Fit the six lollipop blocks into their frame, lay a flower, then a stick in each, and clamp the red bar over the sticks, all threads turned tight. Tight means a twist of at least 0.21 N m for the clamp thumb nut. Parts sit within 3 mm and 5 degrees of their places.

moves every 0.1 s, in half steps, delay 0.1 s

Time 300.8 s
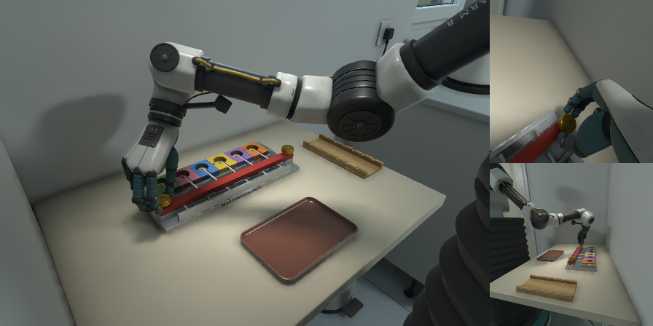C532 R464593364500600500462500407031t515523624i524569626m507570625r490540566l479539559e545544364

R504496499500504500500i500494500m500495500
R504496499500510500500
R504496499500528500500i500494500m500495500
R502498498502548500500i500496500m500495500
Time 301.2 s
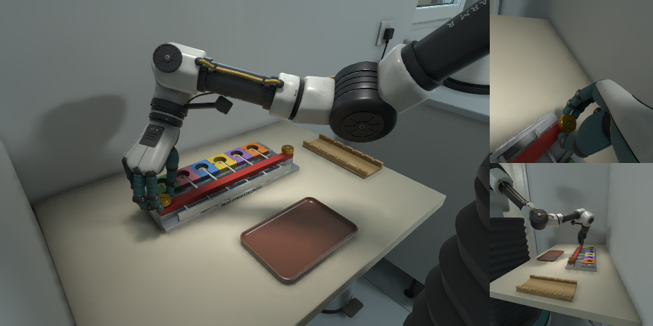C532 R464593363500600500454500411027t515523624i524564626m507565625r490540566l479539559e548545365

R502498500502574500500t500501500i500498499m499500500
R502498500500592502500t501506499i499496499m499498499r500500499l500500499
R504496499500602502500t501507499r500500497l500500497
R502496498500604500500i499496499
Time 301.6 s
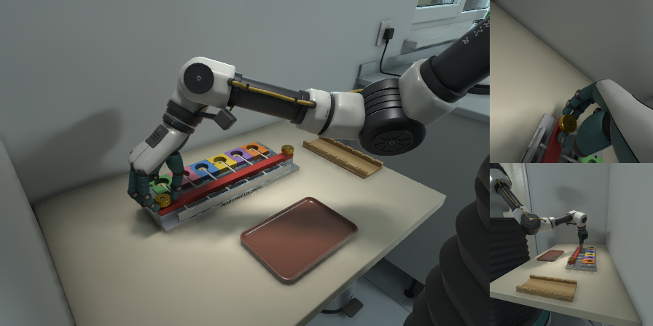C532 R464593364500600501412500453024t515526624i524564626m506565625r490540564l479540558e562553363

R500496498500606500500t500504499i499495498m500497499r500500497
R500498498500610500500r500500497l500500498
R502496498500612502500l500501498
R502496500502616500500i499496499r500501498l500501498
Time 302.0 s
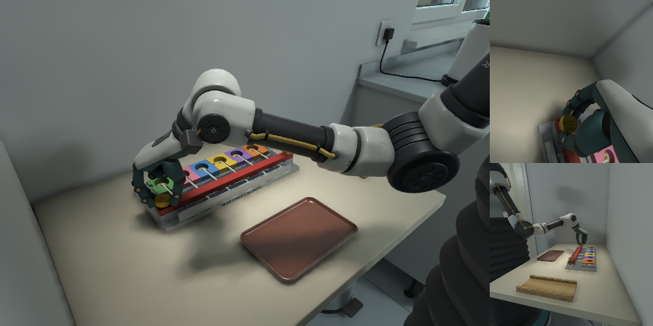C532 R464593364500600499404500527024t514525624i524564625m506565625r490540561l478540555e565560347

R502496500502620500500
R502496498502620498500
R502496498500622498500
R502496498500622500500
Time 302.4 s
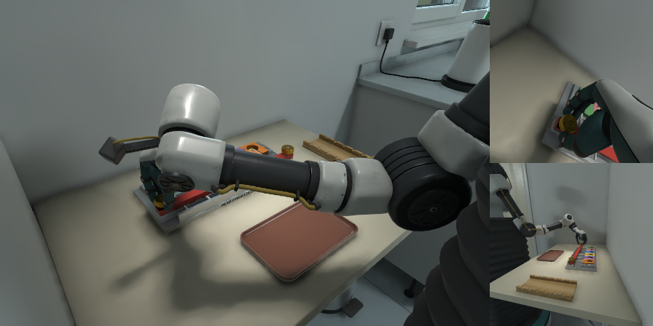C532 R464593364500600499457500590024t514525624i524564626m506565625r490541560l478541554e554558330

R502496498502622500500t502504499r500501499l500500499
R502496498500622498500
R502496498500616498500
R504494497500598498500
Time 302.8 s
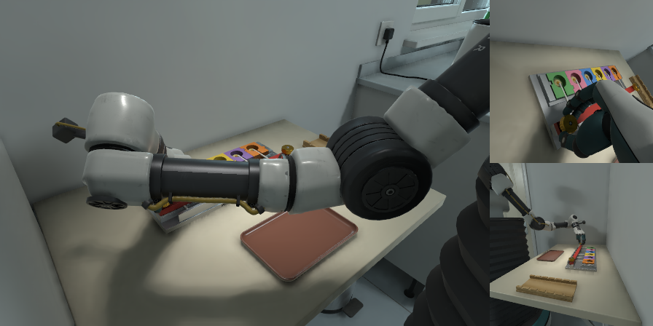C532 R464593364499600501539500592024t514525624i524563625m506565625r490542559l478541553e534546327

R504494497500574498500
R505494495498540498500
R505494495498514498500t500502500
Rr500500501l501500501
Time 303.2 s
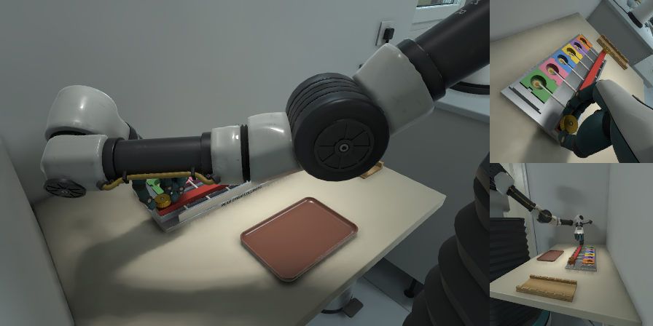C532 R464593364499600501567500574024t516525624i524563625m506565626r490542559l478541553e525537328

Rt499504500
Rt499503499i500498499m500498499
R501496496500496500500t500501500i500499500m500499500r500500499l500500499
R501496496500484500500t500498500i500501500m500502500l499500499
R503496495500460500500t500497500i500503500m500503500
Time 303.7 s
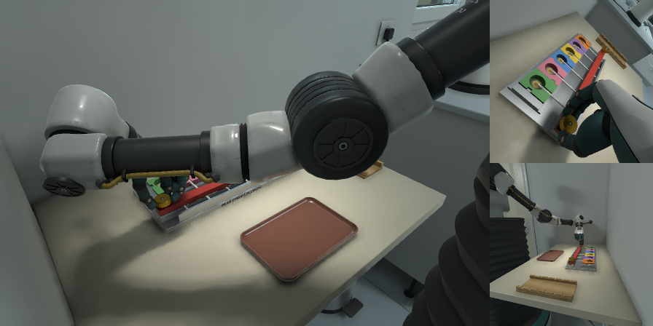C532 R464593364500600501566500575025t516525624i524564626m506566626r490542559l479541554e526538328

R503498495500436500500t500497500
R502498498500410500500t500499500
R502498500500390500500t500501500
R502496500500382500500t500502500
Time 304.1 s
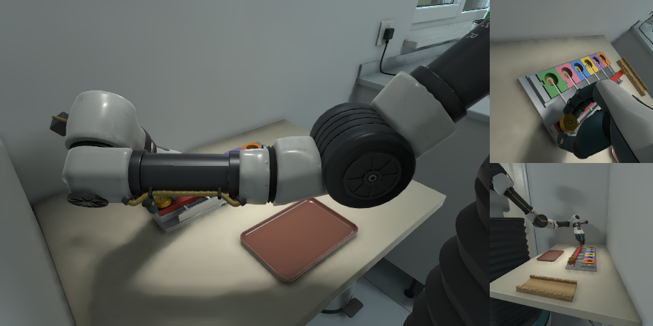C532 R464593364499600500521500598030t516523624i524567625m506569626r491542559l478540553e541551327

R502496500502382500500
R502496498502382500500i500503500m500502500r500500502l501500502
R502498498502380500500r499500503l501498503
R502496498500384500500t499500500m500501500r499500503
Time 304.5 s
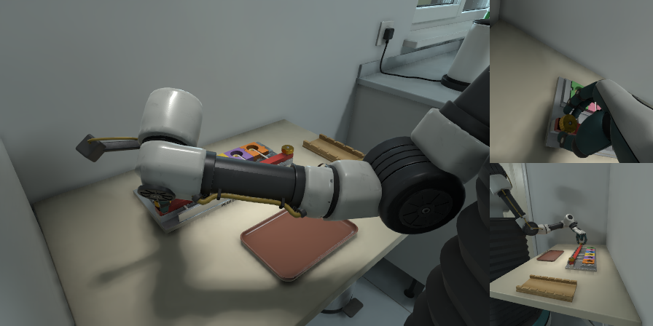C532 R464593364500600500441500581030t516524624i524568625m506570626r490542560l478540554e558560334

R502498498500382500500r500500503l501499503
R502498498498386500500r500500502
R502496498498390500500r500500502
R500496498498390500500r500500502l500500502
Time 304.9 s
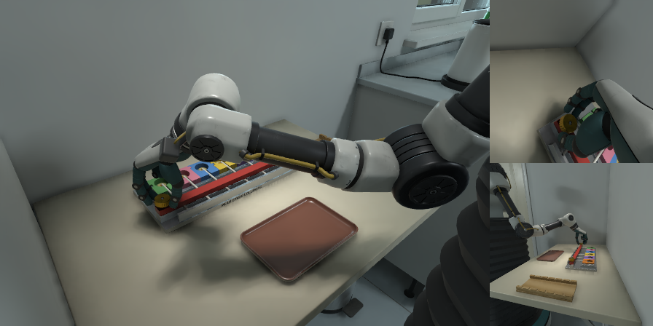C532 R464593364500600501401500512031t515524624i524570625m506570626r490542563l479539558e565559352

R502498498498392500500
R502496500498392498500r500499501
R502496500498392498500r500499501
R500494498498402498500
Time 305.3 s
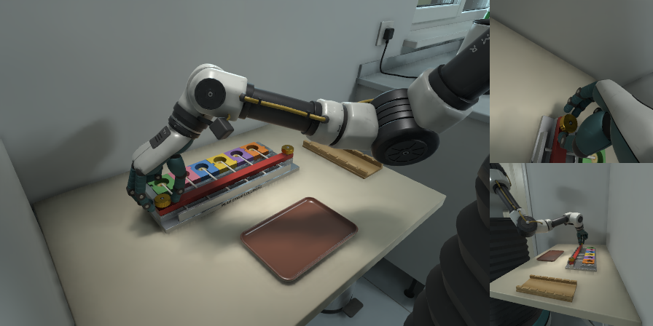C532 R464593364500600501420501440031t515524624i524570625m506570626r490541565l479539559e558550365

R500494498498416500500
R502494498498442500500
hold
hold
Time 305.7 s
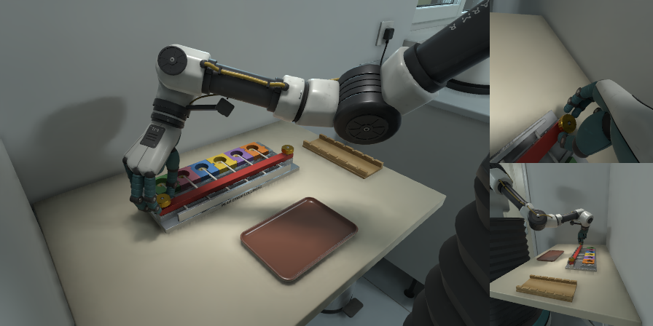C532 R464593363499600500460500408031t515524624i524570625m506570626r490541566l479539559e547545364

hold
hold
hold
R502496498500502500500t500505500i499495500m500494500
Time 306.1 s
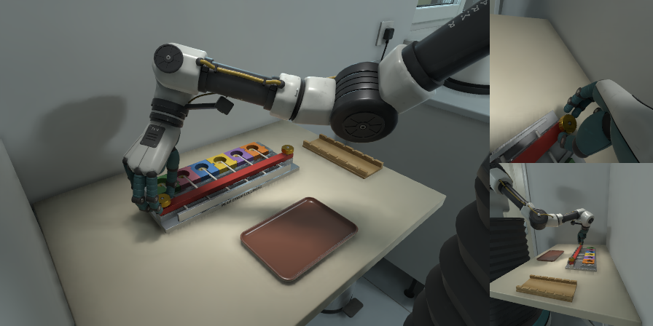C532 R464593363499600500460500408031t515524624i524570625m506570626r490541566l479539559e547544364

R502496498502508500500
R502496498500528500500t500499500i500494500m500494500
R502498498500548500500t500499500i500495500m500494500
R502498500500574500500t501506499i500499500m500498499
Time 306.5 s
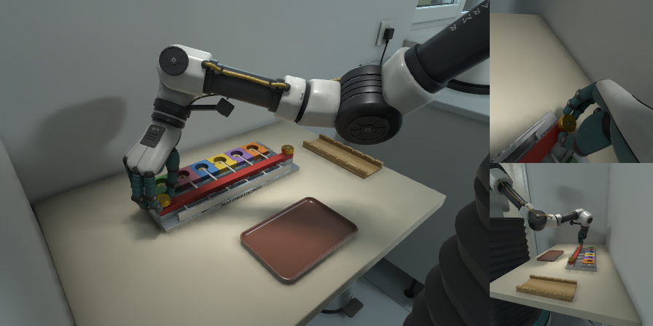C532 R464593363500600500444500417025t514524625i524564626m506564626r490541566l479539559e552547365

R502498500500594500500t501510498i499499499m500498498r500500497l500501498
R502498500500604500500l501500497
R502496498500604502500t501507499r500500497l501500497
R501496496500606502500i500497499m500496499r500500497l501500498
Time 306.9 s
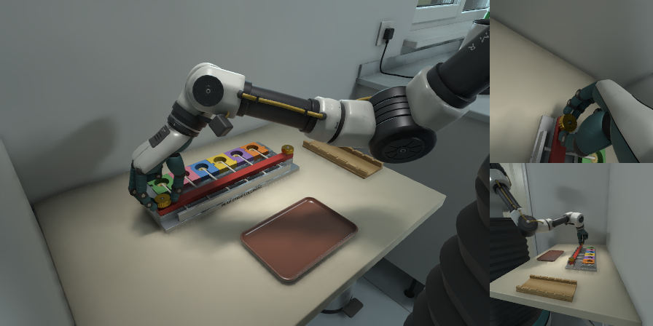C532 R464593364500600500404500472024t514526624i524566625m506565625r490540563l479539557e564555360

R499496496500608500500l500501498
R500496498500612500500r500501498
R500496498502616500500
R500498498502620500500r500501498l500501499
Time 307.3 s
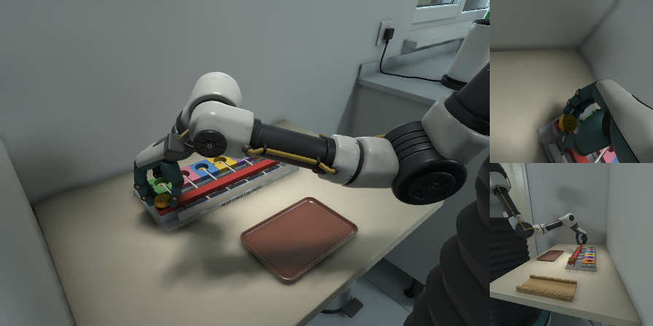C532 R464593364499600499412500548024t514526625i524565625m506565626r490541560l479540555e563561341

R500496498502624498500
R500496498502624498500
R499496496502622498500
R501496496500622500500
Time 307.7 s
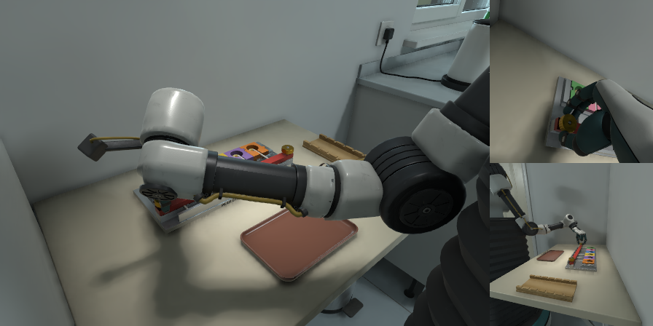C532 R464593364499600500479500598024t514526625i524565625m506565626r490542559l478541554e549556328

R502496498500624500500t503507499
R502496498500616498500
R502494498499598496500
R502494498500574498500
